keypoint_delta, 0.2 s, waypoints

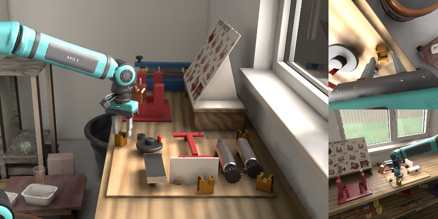R -139 621 1407, 0 100 0, -91 0 41, 44. Base. Camera 1459, 1 35 94, 100 -2 0

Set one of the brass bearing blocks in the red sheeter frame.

R500500500460500517541500481 B500500500
